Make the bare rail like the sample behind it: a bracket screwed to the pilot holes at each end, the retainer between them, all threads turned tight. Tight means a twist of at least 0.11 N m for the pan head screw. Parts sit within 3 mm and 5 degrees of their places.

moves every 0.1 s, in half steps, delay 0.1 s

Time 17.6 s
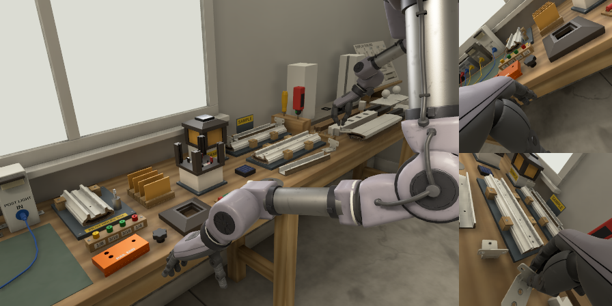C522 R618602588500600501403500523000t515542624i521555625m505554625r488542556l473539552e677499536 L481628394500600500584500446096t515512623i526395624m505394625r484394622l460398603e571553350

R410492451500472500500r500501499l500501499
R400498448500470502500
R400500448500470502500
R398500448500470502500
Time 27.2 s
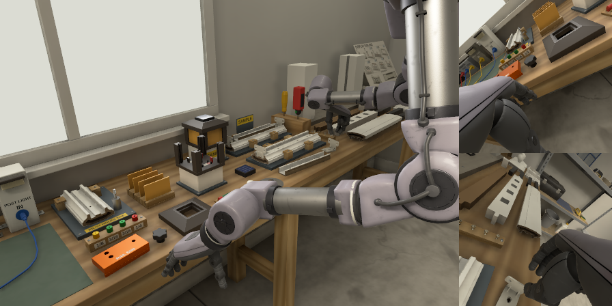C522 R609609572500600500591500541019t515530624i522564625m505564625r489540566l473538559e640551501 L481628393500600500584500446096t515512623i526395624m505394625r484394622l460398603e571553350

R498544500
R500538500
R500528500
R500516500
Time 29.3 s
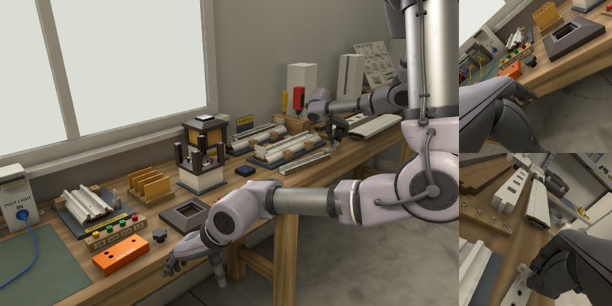C522 R609619572500600500591500542000t515541624i521555625m505553625r489540564l473538558e637552499 L480627393500600500584500446096t515512623i526395624m505394625r484394622l460398603e571553350

Rt501513495r500500497
Rr500500497l500500498
Rl500500498
Rt501513496r500500497l500500498
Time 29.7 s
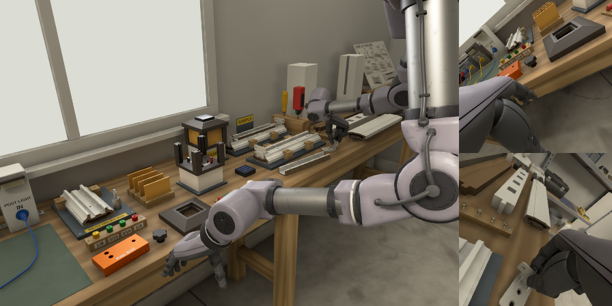C522 R609619572500600500591500542000t515541624i521555625m505552625r489540560l473538555e637552500 L480627393500600500584500446096t515512623i526395624m505394625r484394622l460398603e571553350

hold
R500488500r500501497l500501498
R500470500
R500448500
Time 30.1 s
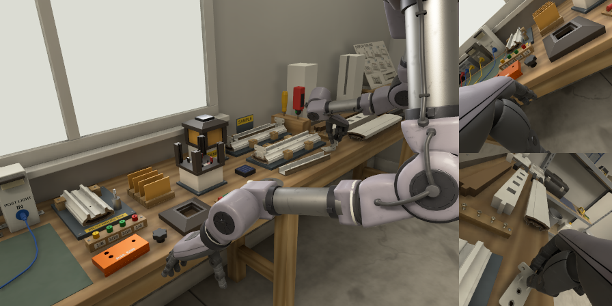C522 R608616572500600500591500542000t515541625i521555625m505552625r488541557l473539553e638552500 L480627393500600500584500446096t515512623i526395624m505394625r484394622l460398603e571553350

R500430502m500493496r500501499l500501498
R494430512498496500500
R485440527498492500500
R470458547500484500500
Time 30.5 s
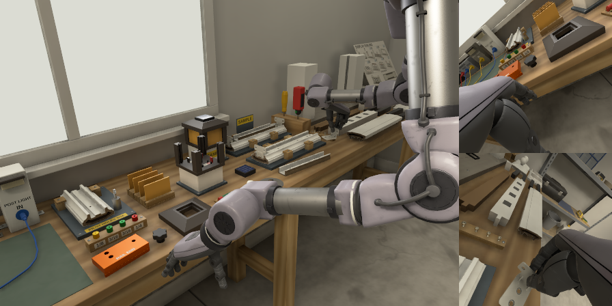C522 R607603574500600500589500545000t515541625i521555625m505552625r488542556l472539551e641550504 L481628393500600500584500446096t515512623i526395624m505394625r484394622l460398603e571553350

R455478570500478498500
R447492584500472498500
R445496586500472500500
R455502574502476500500
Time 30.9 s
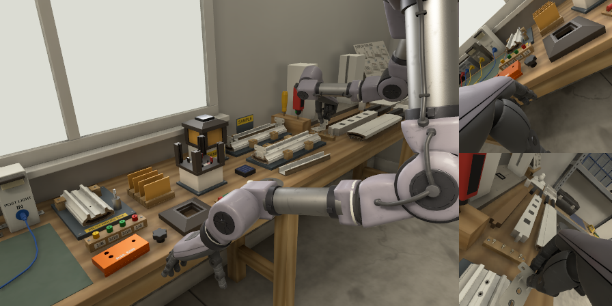C522 R596600593501600499579500562000t515541625i521555625m505552625r488542556l472539551e629548512 L480627393500600500584500446096t515512623i526395624m505394625r484394622l460398603e571553350

R468512551502482500500
R481524527500490500500
R492532510500496502500
R498528502
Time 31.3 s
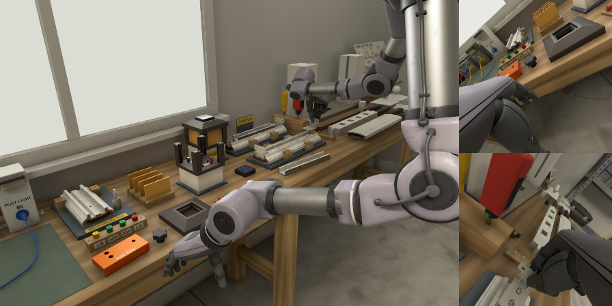C522 R592605598500600499574500567000t515541625i521555625m505552625r488542556l472539551e622546515 L480627393500600500584500446096t515512623i526395624m505394625r484394622l460398603e571553350

hold
hold
hold
hold
R500500500500488498500
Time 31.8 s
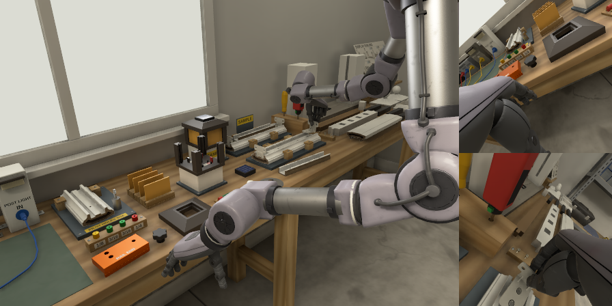C522 R592606598500600500574500567000t515541625i521555625m505552625r488542556l472539551e622546515 L480627393500600500584500446096t515512623i526395624m505394625r484394622l460398603e571553350

R498502500498470496500
R498506498498466496500
R498508498498480498500
R498510500
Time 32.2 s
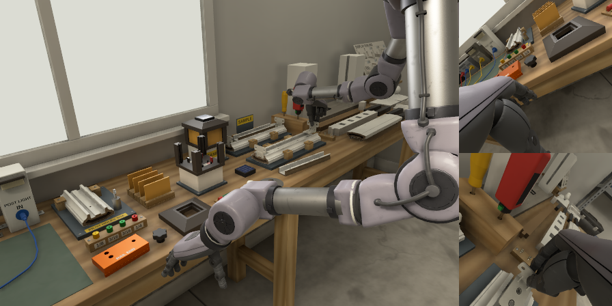C522 R592606598503600499561499579000t515541625i521555625m505552625r488542556l472539551e625547513 L481628393500600500584500446096t515512623i526395624m505394625r484394622l460398603e571553350

R498512502
R500512500
R502510500
R500510500
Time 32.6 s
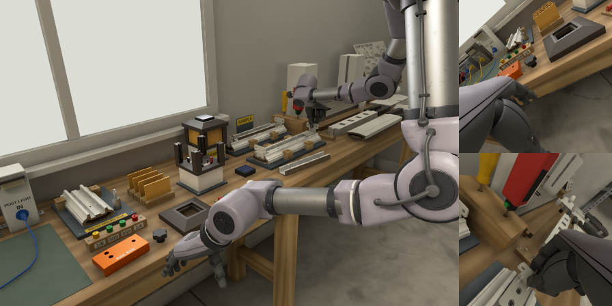C522 R592609598503600498561500579000t515541625i521555625m505552625r488542556l472539551e624548513 L480627393500600500584500446096t515512623i526395624m505394625r484394622l460398603e571553350

R500510500
R500508500
hold
hold
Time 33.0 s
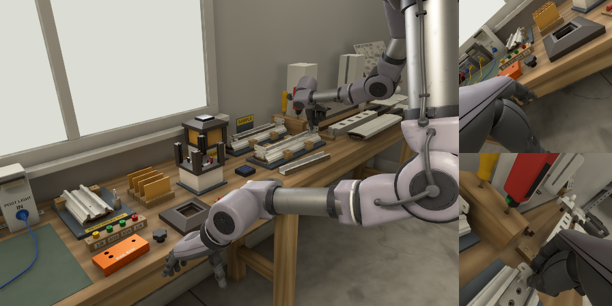C522 R592611598503600498561500579000t515541625i521555625m505552625r488542556l472539551e623548513 L480627393500600500584500446096t515512623i526395624m505394625r484394622l460398603e571553350

hold
R500500500t501506498i500497499m500496498
Rt500501500i500499500m500499500
Rt500499500i500501500m500501500
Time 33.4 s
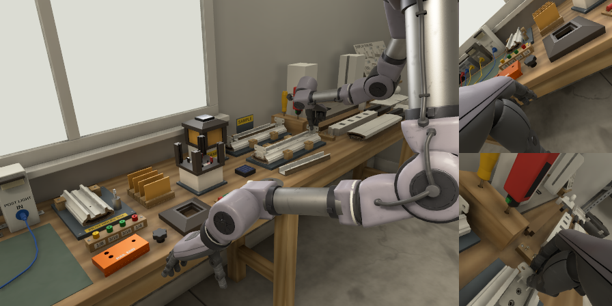C522 R592611598503600498561500579000t515541625i521556625m505553625r488542556l472539551e623548513 L480627393500600500584500446096t515512623i526395624m505394625r484394622l460398603e571553350

hold
Rt500499500i500501500m500501500
Ri500501500m500501500
Rt500495500i500505500m500505500
Rt500491499i501509500m500509500r500499504l500499504
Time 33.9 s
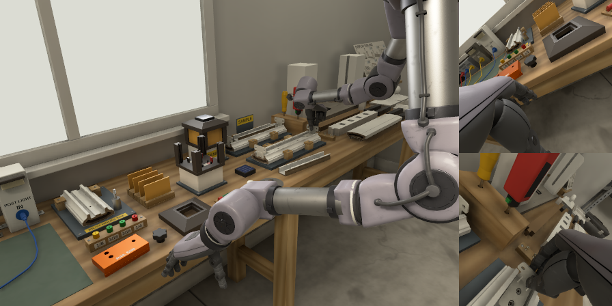C522 R592611598503600498561500579003t515538625i521558625m505555625r488542556l472539551e623548513 L480627393500600500584500446096t515512623i526395624m505394625r484394622l460398603e571553350

Ri501507500r500498506l501498505
Ri500503500r500498507l500499506
Rt500498500r500499505l500499505
Ri500499500r500500504
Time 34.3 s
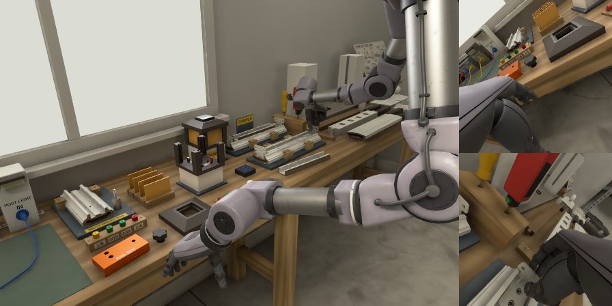C522 R592611598503600498561500579018t515530624i522564625m505563626r489540564l473538558e623548513 L480627393500600500584500446096t515512623i526395624m505394625r484394622l460398603e571553350

hold
hold
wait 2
R500480500t500501500m500499500
R502460502t501506499i500498500m500497499r500500499l500500499
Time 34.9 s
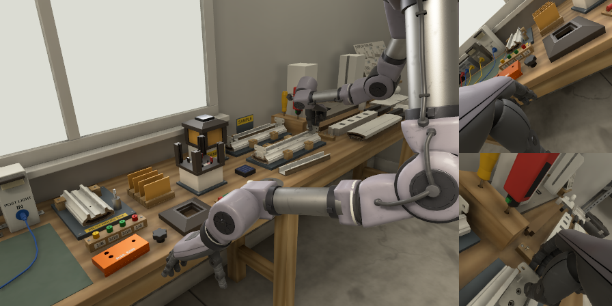C522 R592609598502600499561500579018t515530624i522564625m505563626r489540566l473537559e624548513 L480627393500600500584500446096t515512623i526395624m505394625r484394622l460398603e571553350

R510452508500492502500t500501500i500501500m500499500r500500501l500500501
R521458515502480502500i500499500m500501500r500500501
R545480520502470502500l500500501
R567506517504464502500m500501500
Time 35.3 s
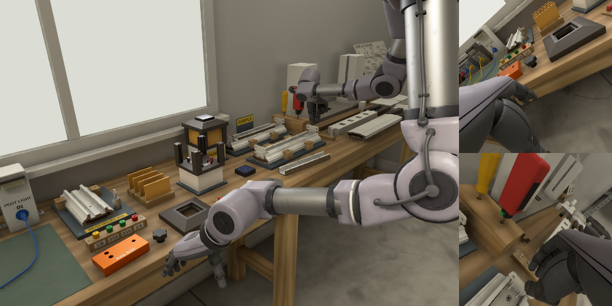C522 R595601600502600500553499585016t515532624i522563625m505562625r489540567l473537560e635546515 L480627393500600500584500446096t515512623i526395624m505394625r484394622l460398603e571553350

R576524509504468502500r500500499
R574534501504476500500
R556530498502484500500
R536520497502490500500
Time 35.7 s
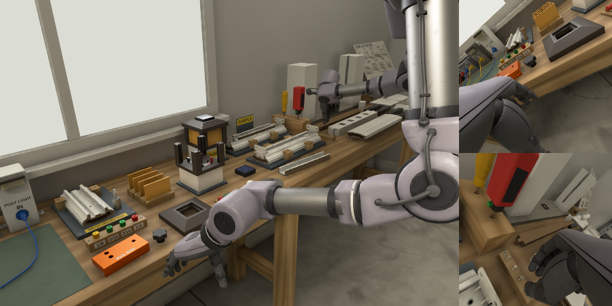C522 R611607602501600503533497594016t515531624i522562625m505563625r489540566l473537560e653542514 L481628393500600500584500446096t515512623i526395624m505394625r484394622l460398603e571553350

R518510499
R506504500
hold
R500500500500500500500
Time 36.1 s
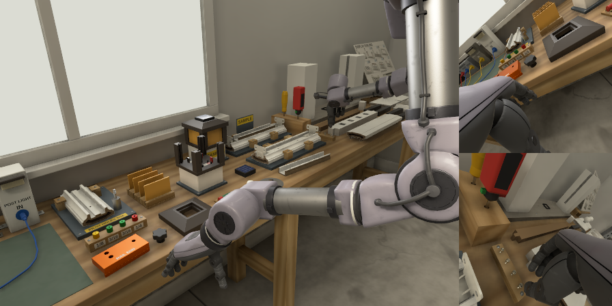C522 R613609602501600503531496595016t515531624i522562625m505563625r489540566l473537560e655541514 L480627393500600500584500446096t515512623i526395624m505394625r484394622l460398603e571553350

R502502500
R500518500
R500536500
R498544498
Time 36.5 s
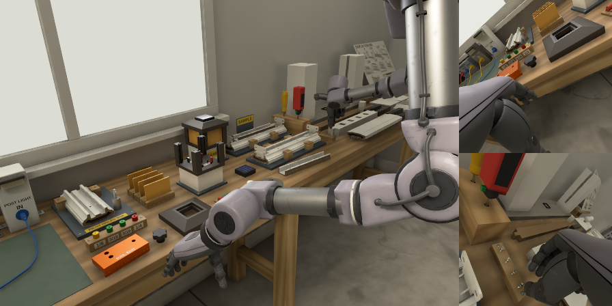C522 R614612602501600503531497595016t515531624i522562625m505563625r489540566l473537560e653542513 L481628393500600500584500446096t515512623i526395624m505394625r484394622l460398603e571553350

R500540500
R500532500
R500522500
R500512500
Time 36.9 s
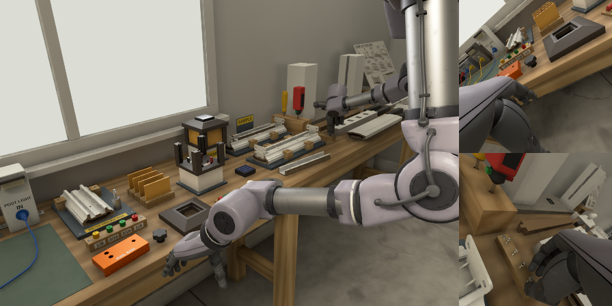C522 R613619601501600503531497595016t515531624i522562625m505563625r489540566l473537560e648545511 L480627393500600500584500446096t515512623i526395624m505394625r484394622l460398603e571553350

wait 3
R500500500
Rt500501500i500499500m500498500
Rt500504500i500496500m500495500
Rm500495500
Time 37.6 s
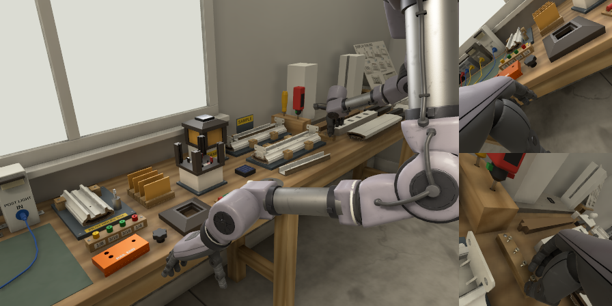C522 R614620602501600503531496595011t515533624i522560625m505560625r489540566l473537560e648545511 L480627393500600500584500446096t515512623i526395624m505394625r484394622l460398603e571553350

Rt500504500i500496500m500495500
Rt500504500i500495500m500495500
Rt500504500m500495500
Rt500504500i500495500m500495500
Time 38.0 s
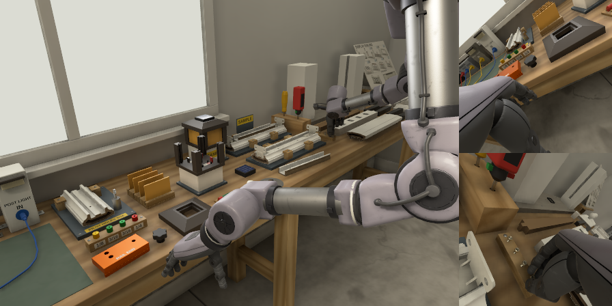C522 R614620602501600503531496595003t515537624i521556625m505555626r489540566l473537560e648545511 L480627393500600500584500446096t515512623i526395624m505394625r484394622l460398603e571553350

Rt500500499i500497500m500499500
Rt500504498i500498499m500498498r500500499l500500499
Rr500500497l500500498
Rt501506499i500498499m500497499l500500497
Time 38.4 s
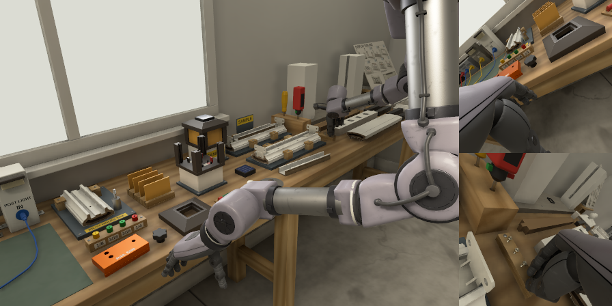C522 R614620602501600503531496595001t515537624i521555625m505553625r489540564l473537558e648545511 L480627393500600500584500446096t515512623i526395624m505394625r484394622l460398603e571553350

Rr500500497
Rr500501498l500500498
Rt500504499r500501498l500501498
hold
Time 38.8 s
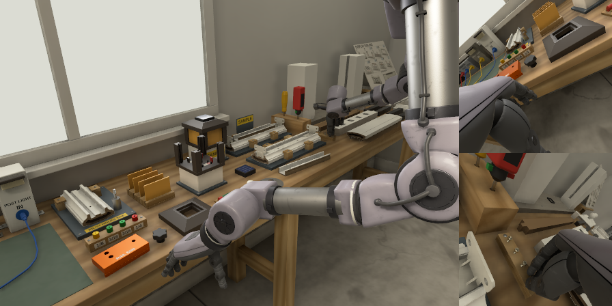C522 R614620602501600503531496595001t515538624i521555625m505553626r489541561l473538556e648545511 L480627393500600500584500446096t515512623i526395624m505394625r484394622l460398603e571553350

R500498500
R500482500
R500464500500498500500
R496450502498488500500
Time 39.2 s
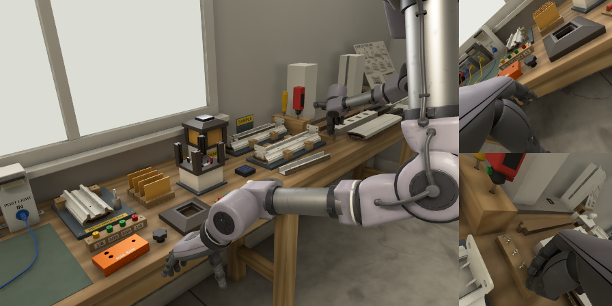C522 R614616601501600504531496595001t515538624i521555625m505553626r488541561l473538555e651544512 L480627393500600500584500446096t515512623i526395624m505394625r484394622l460398603e571553350

R488440502498478500500
R480428503496464500500
R470424501494454500500
R452440494496448502500
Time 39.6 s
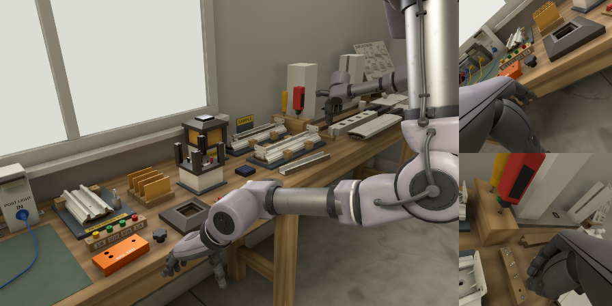C522 R610602602501600501507499600001t515538624i521555625m505553626r488541561l473538555e662535517 L481627393500600500584500446096t515512623i526395624m505394625r484394622l460398603e571553350

R433466483496448502500
R421486471498448502500
R415494467498452502500
R414502457496464506500
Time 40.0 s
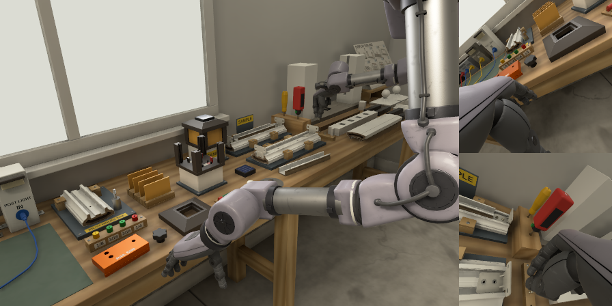C522 R594597597499600500470500595001t515538624i521555625m505553626r488541561l473538555e661536517 L481627393500600500584500446096t515512623i526395624m505394625r484394622l460398603e571553350

R418506447492478508500
R417510435490484510500
R419512431488488512500
R423512431488492512500
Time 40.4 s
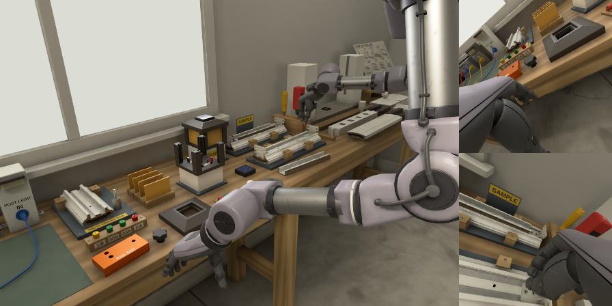C522 R576599583493599493457503590001t515538624i521555625m505553626r488541561l473538555e652544510 L480627393500600500584500446096t515512623i526395624m505394625r484394622l460398603e571553350

R423512431488492512500
R421514429489492514500
R421514429489492514500
R421512431488492512500
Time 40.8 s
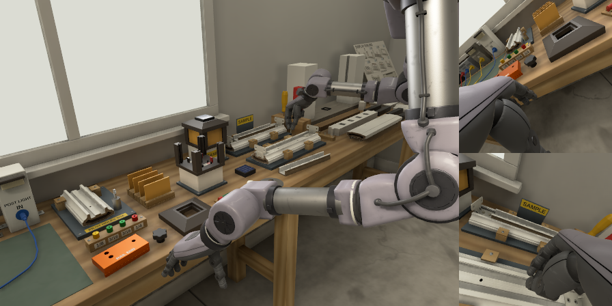C522 R557602566483597483451506587001t515538624i521555625m505553626r488541561l473538555e641552500 L480627393500600500584500446096t515512623i526395624m505394625r484394622l460398603e571553350

R419512431488492512500
R419512431488492512500
R423514431488492512500
R432522439490494510500
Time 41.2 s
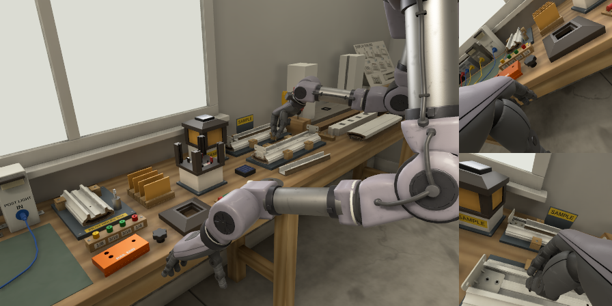C522 R542604553477594475446509584001t515538624i521555625m505553626r488541561l473538555e628556490 L480627393500600500584500446096t515512623i526395624m505394625r484394622l460398603e571553350

R444530448494496508500
R461534463
R477528479498498502500
R490516490
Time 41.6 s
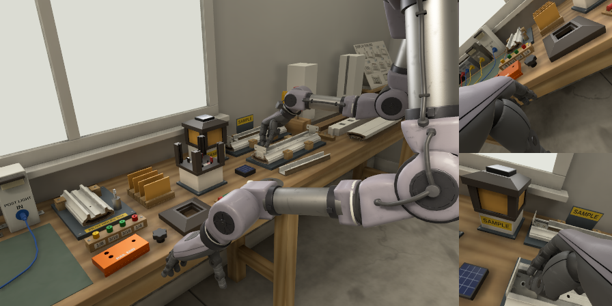C522 R532611544474592472444509582001t515538624i521555625m505553626r488541561l473538555e619557483 L480627393500600500584500446096t515512623i526395624m505394625r484394622l460398603e571553350

R498506498500500500500
hold
hold
hold
R502504502t499504499i500497499
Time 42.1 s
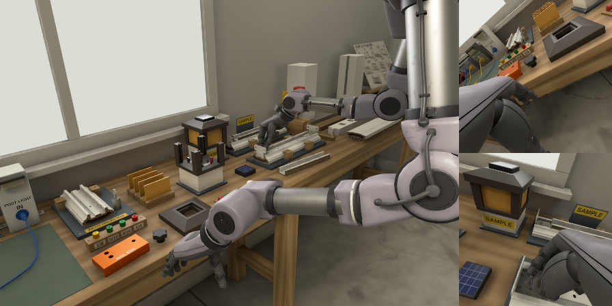C522 R532611544474592472444509582001t515538624i521555625m505553626r488541561l473538555e619557483 L480627393500600500584500446096t515512623i526395624m505394625r484394622l460398603e571553350

R502510500
R500510500
R500508500
R500504500
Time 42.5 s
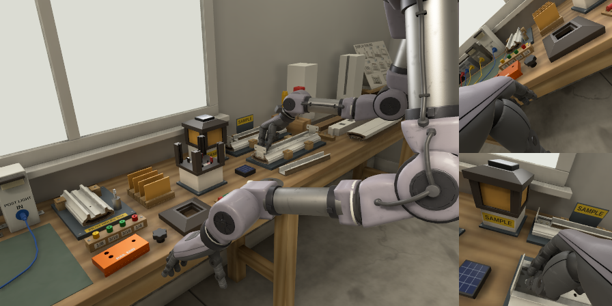C522 R533613544474592472444509582001t514538624i521554625m505553626r488541561l473538555e619557483 L480627393500600500584500446096t515512623i526395624m505394625r484394622l460398603e571553350

R502504500
R500502500504500496500
R500500500508500492500
R496498498511500486500
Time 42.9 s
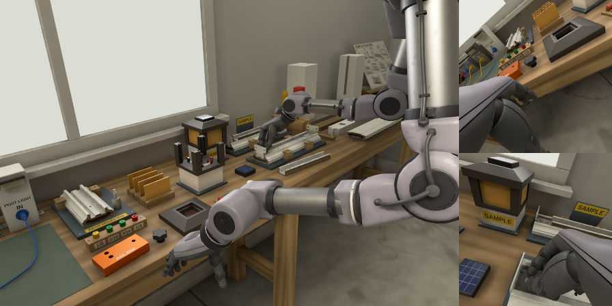C522 R533613544476593474444509582001t514538624i521554625m505553626r488541561l473538555e618557482 L481628393500600500584500446096t515512623i526395624m505394625r484394622l460398603e571553350

R494500494517500479500
R490500492521500477500
R490500490523500475500
R492500492521500477500
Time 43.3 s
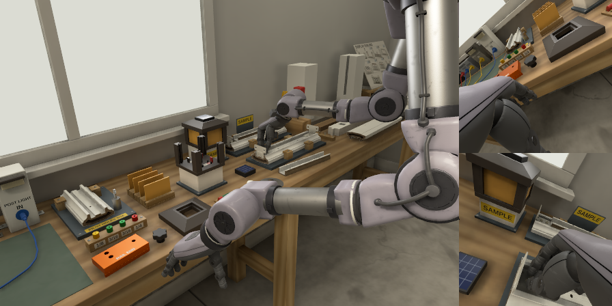C522 R532614544489598486445506583001t514538624i521554625m505553626r488541561l473538555e610556476 L480627393500600500584500446096t515512623i526395624m505394625r484394622l460398603e571553350

R494500492517500481500
R496500496510500490500
hold
Rt502504499m500499499
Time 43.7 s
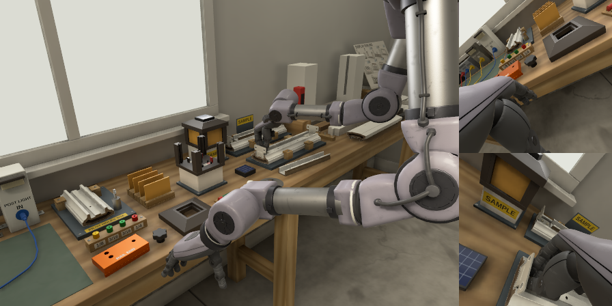C522 R531614543500600496446504584001t514538624i521555625m505552625r488541561l473538555e606556473 L481627393500600500584500446096t515512623i526395624m505394625r484394622l460398603e571553350

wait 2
Rt500502500i500499500
Rt499500500i500501500m500500501
Rt499500500m500501500
Rt500499500i500501500
Ri500501500m500502500
Rt500498499i500502500m500503500
Rt500495499i501505499m500507500r500500501l500500501
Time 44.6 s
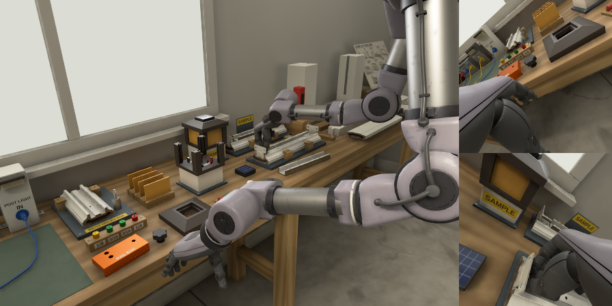C522 R531614543500600496446504584004t514535625i521556626m505554625r488541561l473538555e606556473 L480627393500600500584500446096t515512623i526395624m505394625r484394622l460398603e571553350

Rt501496500i500504500m500507500r500499503l500500502
Rt501498500r500499504l500499503
Rl500499503
Rt501501500r500500502
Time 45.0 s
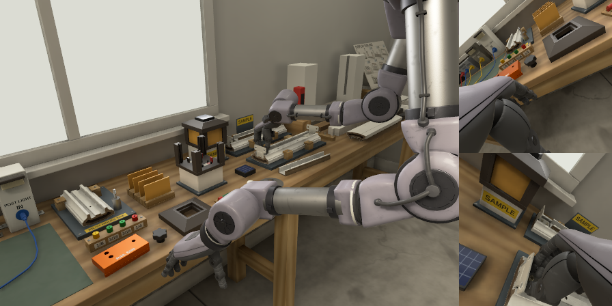C522 R531614543500600496446504584014t514532624i522561625m505561625r489540564l473538558e606556473 L480627393500600500584500446096t515512623i526395624m505394625r484394622l460398603e571553350

hold
Rr500500501
hold
Ri500501500
R504486502t500499500i500502500m500502500
R508466506
